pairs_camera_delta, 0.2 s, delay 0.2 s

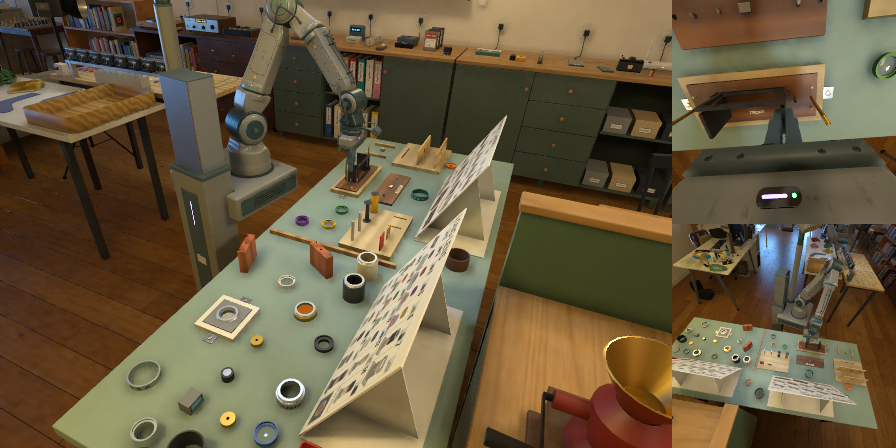R 50 -195 1421, -2 84 54, -42 48 -77, 4. Base. Camera 680, 2 -84 -54

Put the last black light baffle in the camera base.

position x=+0 y=+1 z=+0 grip=-4 | base forward=+0 left=+0 turn_left=+0.0
